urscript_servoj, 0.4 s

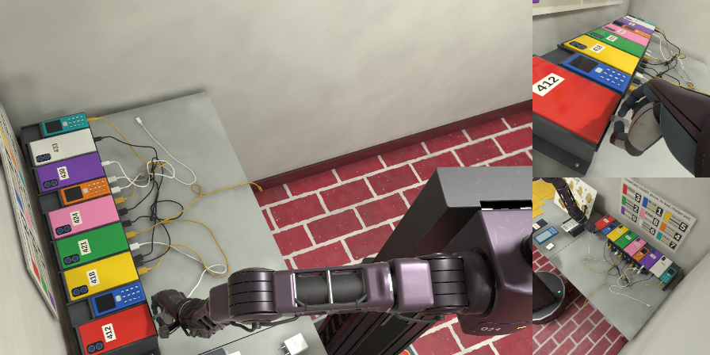R joints -17 86 -83 77 42 -27 -141, -50 -649 95, 15 -37 -91, -95 -31 -3, 2, tips 13 28 90, 16 48 92, 6 38 53, -9 36 47, -18 35 43. Torso joints 840. Base. Camera 398 -602 1450, -51 15 -84, 9 99 12
servoj([-0.3002, 1.5086, -1.4483, 1.3368, 0.7411, -0.4776, -2.4642])
rq_move(249)
set_thumb([0.013, 0.028, 0.090])
set_index([0.016, 0.048, 0.092])
set_middle([0.006, 0.038, 0.053])
set_ring([-0.009, 0.036, 0.047])
set_little([-0.018, 0.035, 0.043])
set_torso([0.840])
set_base([0.000, 0.000, 0.0000])

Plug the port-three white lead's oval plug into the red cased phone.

servoj([-0.3025, 1.5163, -1.4472, 1.3556, 0.7206, -0.4868, -2.4403])
rq_move(246)
set_thumb([0.013, 0.027, 0.090])
set_index([0.016, 0.050, 0.092])
set_little([-0.018, 0.034, 0.043])
set_base([0.000, 0.000, -0.0003])
